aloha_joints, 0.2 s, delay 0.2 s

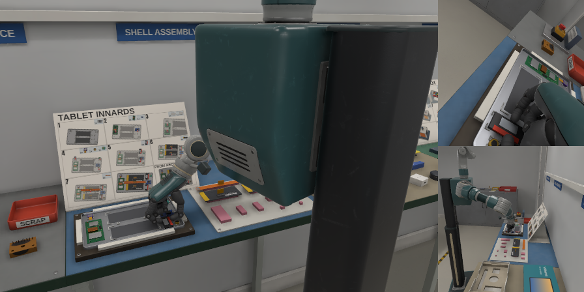R joints 75 37 -115 100 86 -23 -16, 426 9 11, -9 3 -100, 24 97 1, 10, tips 18 29 107, 18 64 108, 6 45 65, -10 41 57, -22 41 52. Torso joints 760. Base. Camera -290 382 530, 74 -57 -35, -61 -79 0
[1.302, 0.639, -2.011, 1.750, 1.506, -0.404, -0.272, 0.11, 0.018, 0.029, 0.107, 0.018, 0.064, 0.108, 0.006, 0.045, 0.065, -0.010, 0.041, 0.057, -0.022, 0.041, 0.052, 0.760, 0.000, 0.000, 0.000]

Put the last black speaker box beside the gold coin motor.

[1.299, 0.640, -2.012, 1.749, 1.503, -0.402, -0.272, 0.16, 0.018, 0.025, 0.107, 0.018, 0.068, 0.108, 0.006, 0.045, 0.065, -0.010, 0.042, 0.057, -0.021, 0.041, 0.052, 0.760, 0.000, 0.000, 0.000]
